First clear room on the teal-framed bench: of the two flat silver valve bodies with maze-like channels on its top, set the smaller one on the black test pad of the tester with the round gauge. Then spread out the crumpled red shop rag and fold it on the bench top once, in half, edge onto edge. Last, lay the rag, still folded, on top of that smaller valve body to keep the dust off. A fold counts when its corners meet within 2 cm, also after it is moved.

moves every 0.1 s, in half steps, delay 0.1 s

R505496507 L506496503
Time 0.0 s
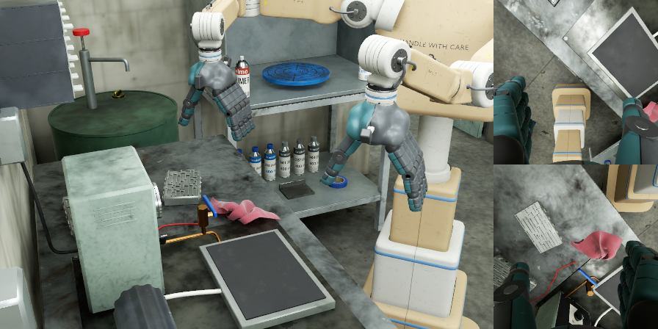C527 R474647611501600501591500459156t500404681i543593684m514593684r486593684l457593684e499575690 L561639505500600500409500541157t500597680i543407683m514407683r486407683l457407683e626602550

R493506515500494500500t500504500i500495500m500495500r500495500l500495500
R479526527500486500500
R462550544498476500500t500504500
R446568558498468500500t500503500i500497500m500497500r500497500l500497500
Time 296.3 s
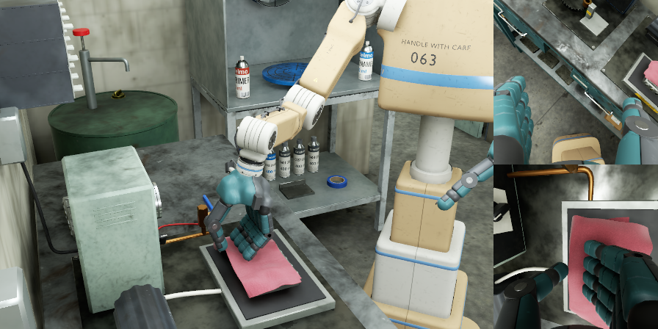C527 R487688524477597491590524535024t500474680i543524684m514524684r486524684l457524684e535634606 L619651486459582460414479546157t500597680i543407683m514407683r486407683l457407683e683653561

R502502500
hold
R505502505500502500500
R511502506500504500500
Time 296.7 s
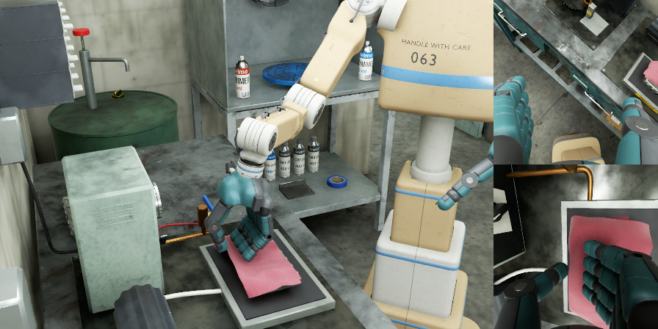C527 R487688524477597492591524535024t500474680i543524684m514524684r486524684l457524684e535633605 L619651486459582460414479546157t500597680i543407683m514407683r486407683l457407683e683653561

R515502507500504500500
R519500507500506500500m500501500r500501500
R519502507500506500500i500501500l500501500
R519502507500506500500
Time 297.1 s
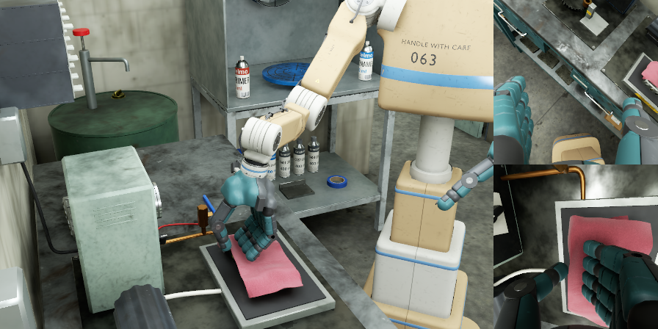C527 R490688524477597492592524531023t500474680i543523683m514523683r486523683l457523683e536634605 L619651486459582460414479546157t500597680i543407683m514407683r486407683l457407683e683653561

R519502509500506500500m500502500r500502500
R519502509500506500500
R515502507
R511502506500502500500m500503501r500503501
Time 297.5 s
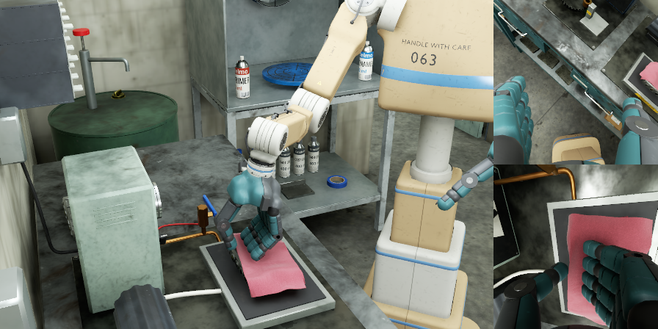C527 R493688525477597493593524528023t500474680i543522683m514522683r486522683l457523683e538637606 L619651486459582460414479546157t500597680i543407683m514407683r486407683l457407683e683653561

R507502505
R505502505502502500500
hold
Rm500504501r500504501
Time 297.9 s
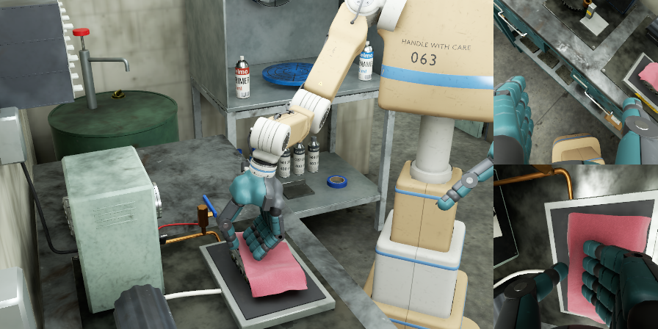C527 R494688525477597494593524527023t500474680i543523683m514523683r486523683l457523683e539637606 L619651486459582460414479546157t500597680i543407683m514407683r486407683l457407683e683653561

hold
R501494504
R497492506
R493492505498498502500r500504501
R489492502m500500501r500501500
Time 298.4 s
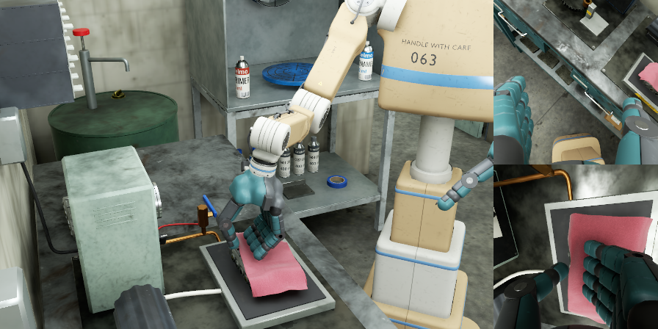C527 R494688526477597494593524527025t500474680i543524683m514524683r486524683l457524683e539636606 L619651486459582460414479546157t500597680i543407683m514407683r486407683l457407683e683653561

R488492500m500499500r500499500
R486494498500498500500
R487496496
R488496496500498500500
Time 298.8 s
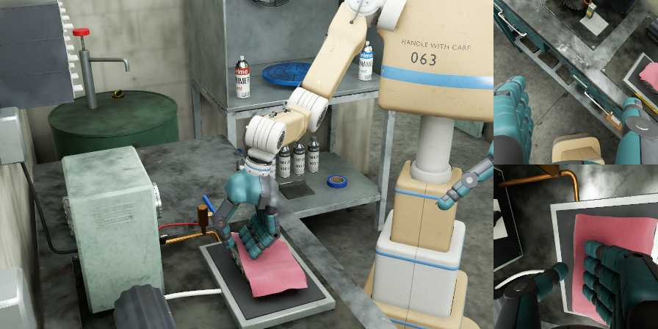C527 R491688525477597493593524528025t500474680i543524684m514524684r486524684l457524684e537635606 L619651486459582460414479546157t500597680i543407683m514407683r486407683l457407683e683653561

R488496498500496500500
R490498498500494500500
R490496496498494502500
R490498496498494502500
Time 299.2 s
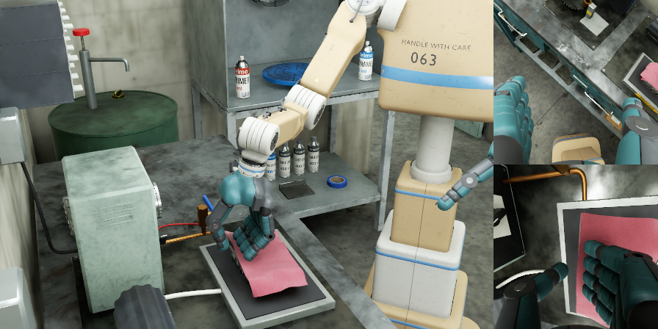C527 R488688524477597492592524531025t500474680i543524684m514524684r486524684l457524684e535633605 L619651486459582460414479546157t500597680i543407683m514407683r486407683l457407683e683653561

R490498498500494500500
R490500496500492500500
R492500497500494500500
hold
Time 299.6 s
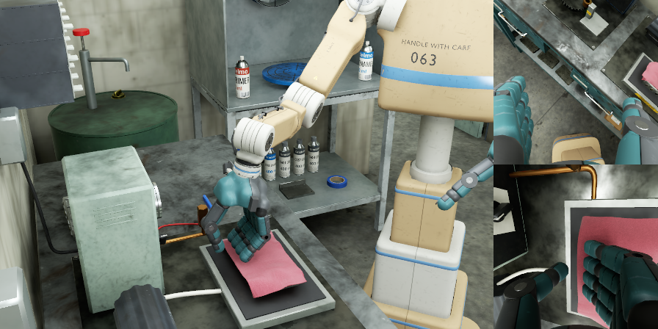C527 R485688522477597491590524535024t500474680i543524684m514524684r486524684l457524684e534631604 L619651486459582460414479546157t500597680i543407683m514407683r486407683l457407683e683653561

hold
hold
hold
hold
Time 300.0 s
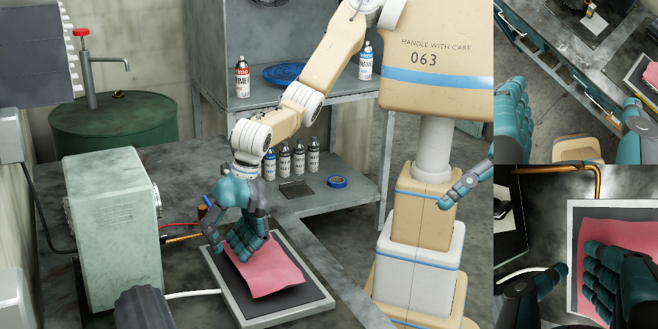C527 R485688522478597491590524536024t500474680i543524683m514524683r486524683l457524683e534630604 L619651486459582460414479546157t500597680i543407683m514407683r486407683l457407683e683653561

hold
R512480498500500498500
R526464490501502494500
R548468482504502490500
R566486479506502487500
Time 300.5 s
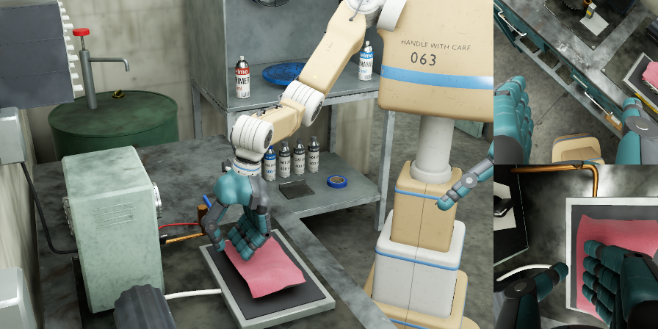C527 R487685521480598491591522536024t500474680i543524683m514524683r486524683l457524683e534629602 L618651486459582460414479546157t500597680i543407683m514407683r486407683l457407683e683653561

R579496475507500485500
R577498476507500485500
R568502481504500487500
R553504487504500487500
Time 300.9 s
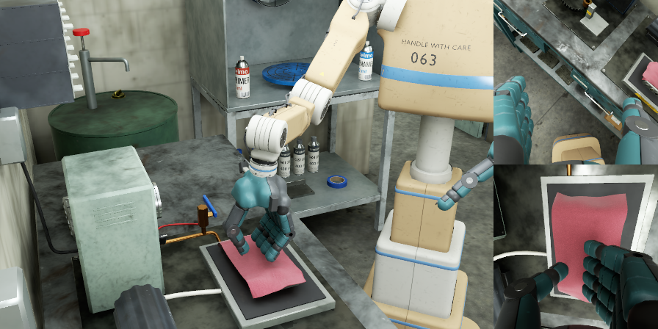C527 R502684515490599496593511536024t500474680i543524683m514524683r486524683l457524683e539626595 L619651486459582460414479546157t500597680i543407683m514407683r486407683l457407683e683653561

R531512497505500485500
R512514504504500487500
R502512512
R500506514501500496500
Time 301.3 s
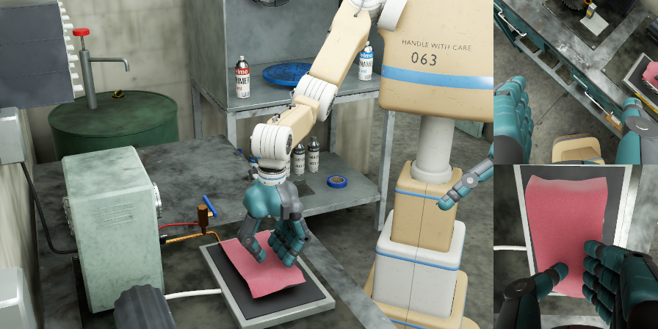C527 R509688513500600500593499536024t500474680i543524683m514524683r486524683l457524683e540621591 L619651486459582460414479546157t500597680i543407683m514407683r486407683l457407683e683653561

R499504516
R499502516
R500500512
hold
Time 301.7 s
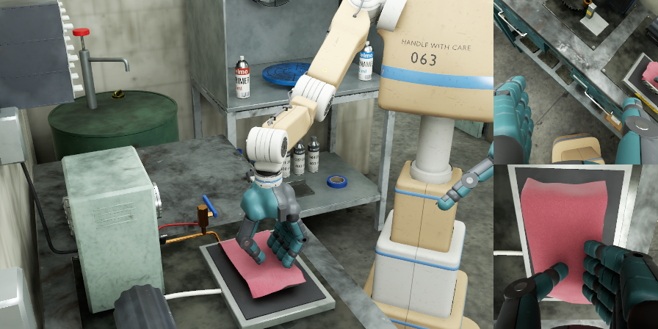C527 R508689515502600500593498536024t500474680i543524683m514524683r486524683l457524683e540623592 L619651486459582460414479546157t500597680i543407683m514407683r486407683l457407683e683653561

hold
hold
R503498505
Rt500499500
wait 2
R504498503
R504500499
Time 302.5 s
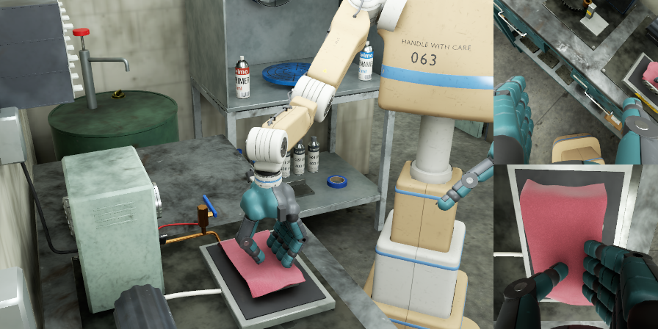C527 R508689516502600500593498536024t500474680i543524683m514524683r486524683l457524683e540623592 L619651486459582460414479546157t500597680i543407683m514407683r486407683l457407683e683653561

R507498495
R508498491t500498501
R508498489
R508498491
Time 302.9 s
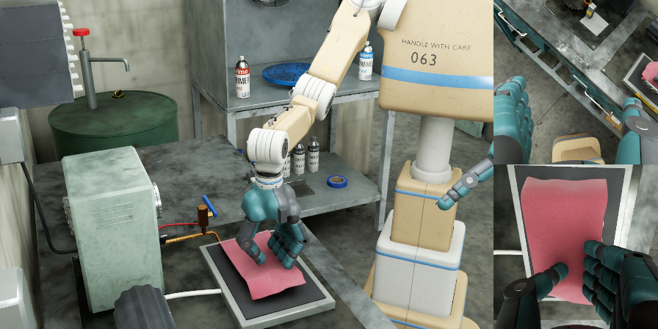C527 R509689514501600501593498536024t500474680i543524683m514524683r486524683l457524683e540621591 L619651486459582460414479546157t500597680i543407683m514407683r486407683l457407683e683653561

hold
hold
hold
hold
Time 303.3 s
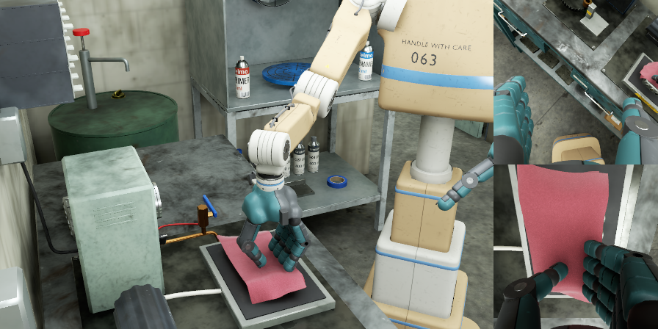C527 R509689512501600501593499536025t500473680i543524683m514524683r486524683l457524683e541619589 L619651486459582460414479546157t500597680i543407683m514407683r486407683l457407683e683653561

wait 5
R505494505496500510500
R509492506493500517500
R509494510494500513500t500499500
R504494513497500508500t500501500
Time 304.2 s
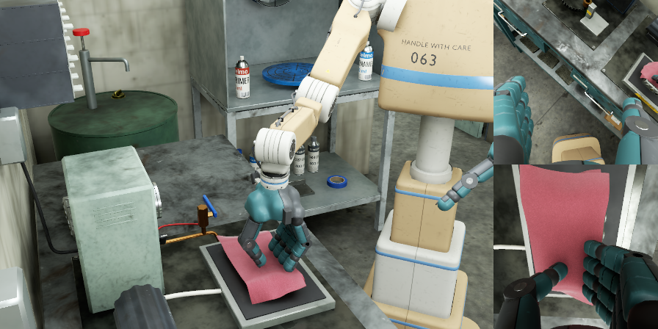C527 R510689512495600498593505536025t500472681i543524683m514524683r486524683l457524683e542624592 L619651486459582460414479546157t500597680i543407683m514407683r486407683l457407683e683653561

R498496514
R498498514
R498498514
R498496514
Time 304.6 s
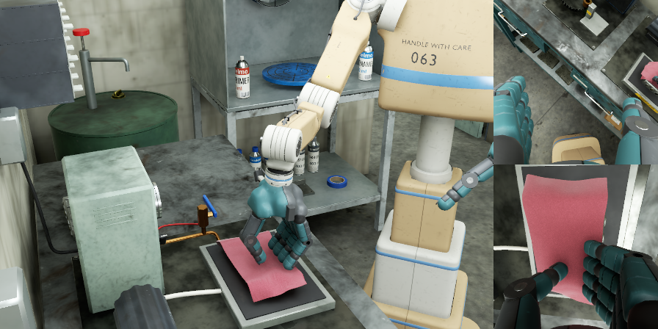C527 R509689515492600497593509536025t500473681i543524683m514524683r486524683l457524683e543629595 L619651486459582460414479546157t500597680i543407683m514407683r486407683l457407683e683653561

hold
hold
hold
hold
hold
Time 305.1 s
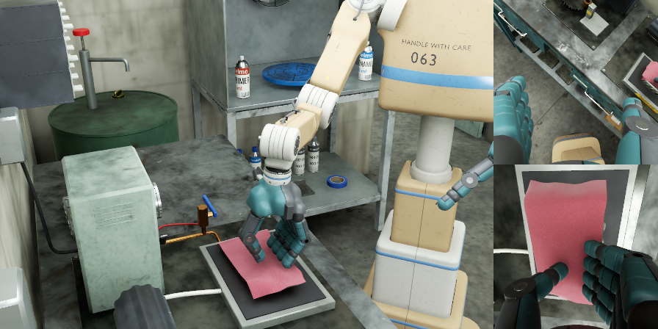C527 R509689516492600497593509536025t500473681i543524683m514524683r486524683l457524683e543629596 L619651486459582460414479546157t500597680i543407683m514407683r486407683l457407683e683653561

R502498502501500496500
R502500502504500490500
R499498504504500488500
R497498508504502490500
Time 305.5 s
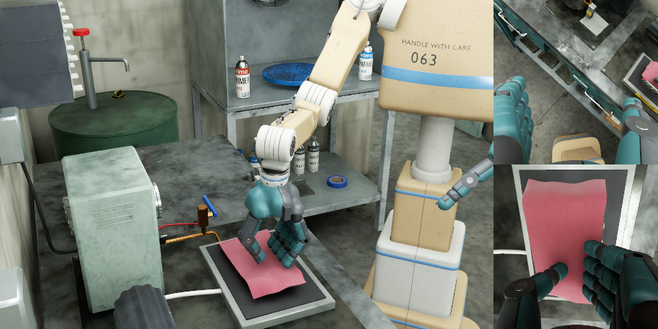C527 R509689515498600499593503536025t500473681i543524683m514524683r486524683l457524683e541626594 L619651486459582460414479546157t500597680i543407683m514407683r486407683l457407683e683653561

R494498509
R494496511500504498500
R494496511
R494498511
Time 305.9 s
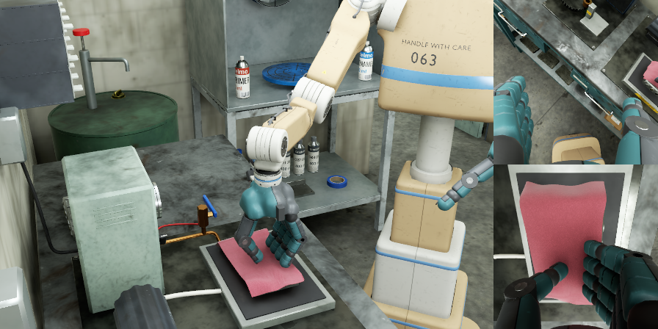C527 R507689517500600500594500534025t500473681i543524683m514524683r486524683l457524683e539624594 L619651486459582460414479546157t500597680i543407683m514407683r486407683l457407683e683653561

R498498510500502502500
hold
R503498505
hold
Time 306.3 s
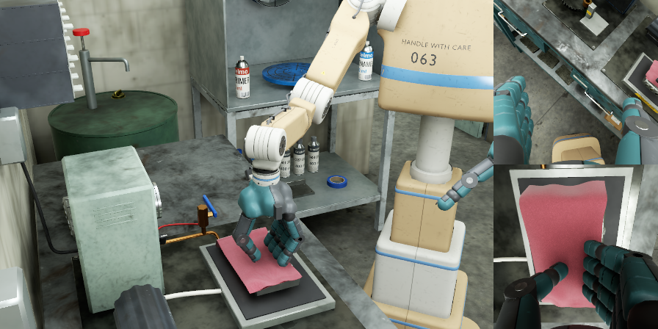C527 R506689517500600500594501533025t500473681i543524683m514524683r486524683l457524683e539625595 L619651486459582460414479546157t500597680i543407683m514407683r486407683l457407683e683653561

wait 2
R504496503
R504496499
R505498495
R508498489
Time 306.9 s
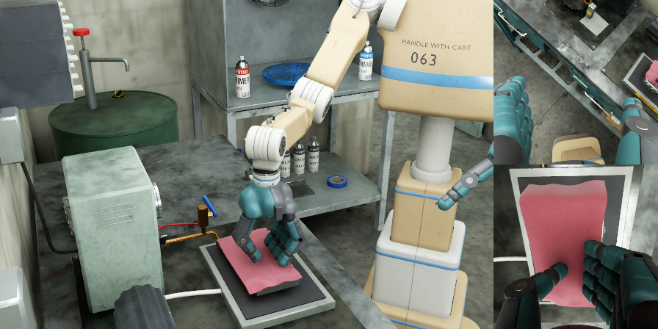C527 R506689517500600500594500533025t500473681i543524683m514524683r486524683l457524683e539624594 L619651486459582460414479546157t500597680i543407683m514407683r486407683l457407683e683653561

R511496486
R511496484
R511496486
R510496488t500500499
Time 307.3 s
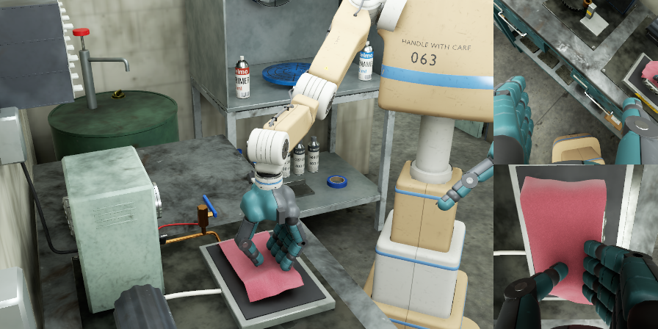C527 R508689513500600500594500533025t500473681i543524683m514524683r486524683l457524683e540620590 L619651486459582460414479546157t500597680i543407683m514407683r486407683l457407683e683653561

R510496491498500500500
R509496495
R506496499
R506496501500500500500
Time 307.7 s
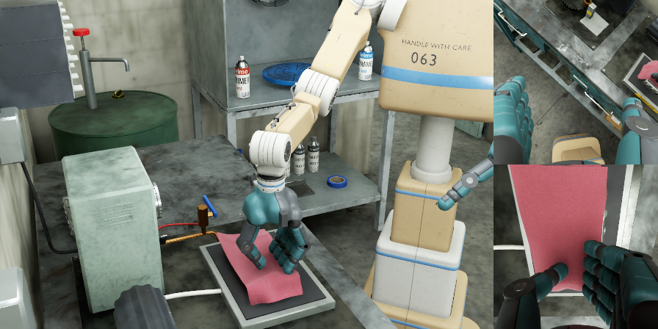C527 R509689510500600500594500533024t500473680i543524683m514524683r486524683l457524683e541617588 L619651486459582460414479546157t500597680i543407683m514407683r486407683l457407683e683653561

hold
hold
hold
R503480509t500496500i500504500m500504500r500504500l500504500
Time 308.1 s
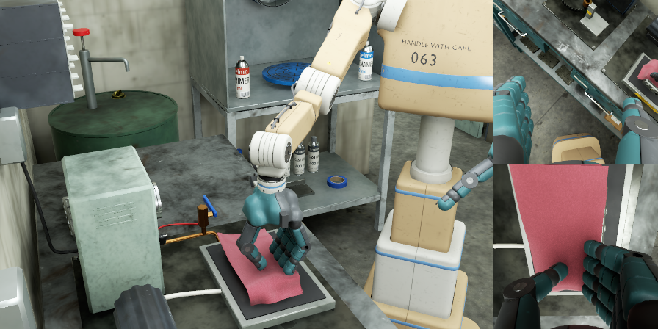C527 R509689509500600500594500533024t500473680i543524683m514524683r486524683l457524683e542615586 L619651486459582460414479546157t500597680i543407683m514407683r486407683l457407683e683653561

R505464509t500495500i500505500m500505500r500507500l500505500
R507456509r500505500
R511458510
R520462515493500503500t500493500i500506500m500506500r500506500l500506500
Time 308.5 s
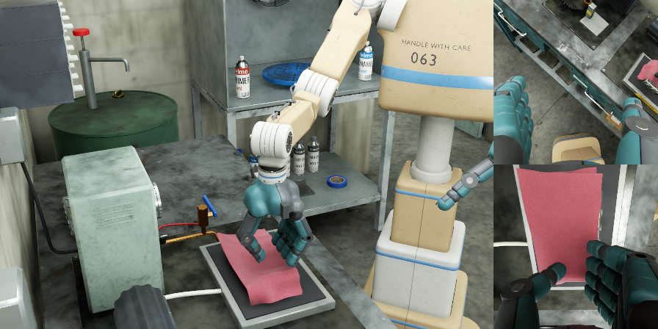C527 R510683510500600500594500533033t500470680i543528684m514528684r486528684l457528684e541617588 L619651486459582460414479546157t500597680i543407683m514407683r486407683l457407683e683653561

R529466523487500506500t500491500i500508500m500508500r500508500l500508500
R535470530485500506500t500497500i500502500m500502500r500502500l500502500
R547468536483500505500t500494500i500505500m500505500r500505500l500505500
R555470544483500507500t500492500i500507500m500507500r500507500l500507500
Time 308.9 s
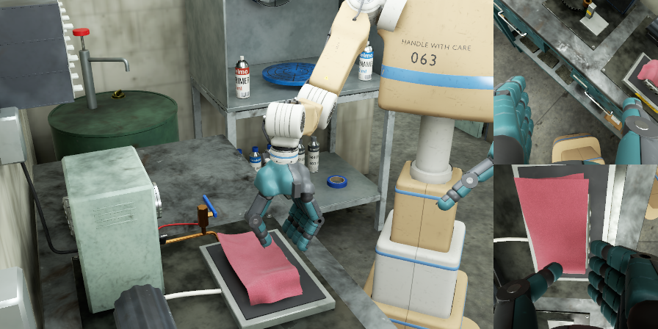C527 R516676515496599490594507532044t500464680i543534684m514534684r486534684l457534684e542630596 L619651486459582460414479546157t500597680i543407683m514407683r486407683l457407683e684653561

R566470552477500504500
R577470558472500497500
R577474560473500493500
R572478555475498494500
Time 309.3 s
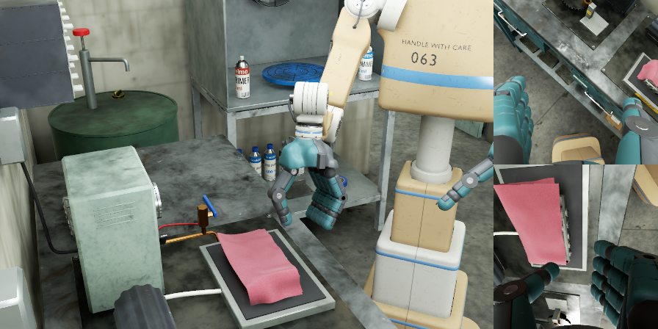C527 R530670525494596471594515530057t500457680i543541684m514541684r486541684l457541684e550647611 L619651486459582460414479546157t500597680i543407683m514407683r486407683l457407683e684653561

R558484542479498494500
R544490530485498495500
R527494519492498497500
hold
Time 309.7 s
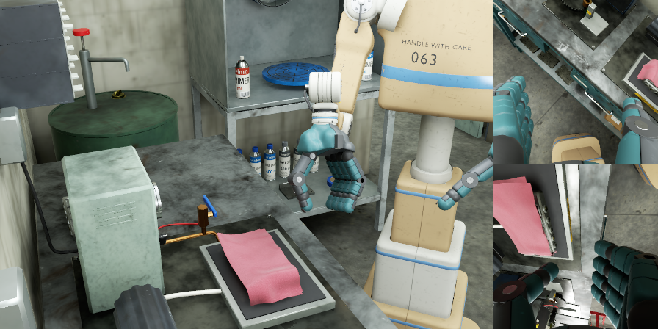C527 R541667533497590457594516529059t500456680i543541684m514541684r486541684l457541684e559657623 L619651486459582460414479546157t500597680i543407683m514407683r486407683l457407683e683652561

R502496502500500498500
hold
hold
hold
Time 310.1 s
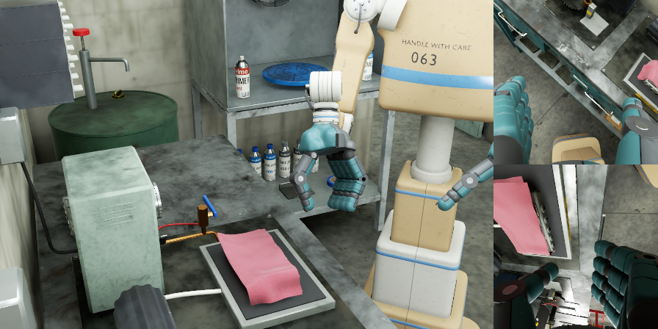C527 R542666534498590457595516529059t500456680i543541684m514541684r486541684l457541684e560657624 L619651486459582460414479546157t500597680i543407683m514407683r486407683l457407683e683652561

hold
hold
R502498502
hold
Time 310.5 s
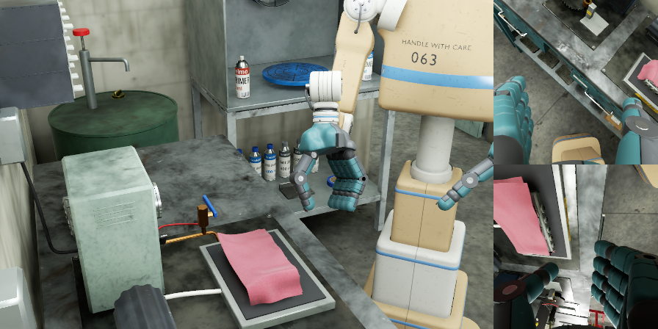C527 R542666534498590457595515529059t500456680i543541684m514541684r486541684l457541684e560657624 L619651486459582460414479546157t500597680i543407683m514407683r486407683l457407683e683652561

hold
hold
hold
hold
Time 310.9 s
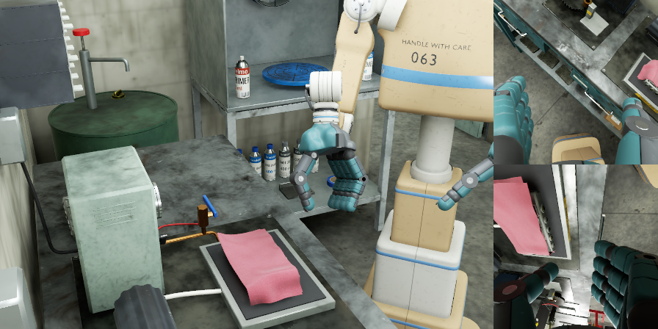C527 R542667534498590457595515529059t500456680i543541684m514541684r486541684l457541684e560657624 L619651486459582460414479546157t500597680i543407683m514407683r486407683l457407683e683652561

done
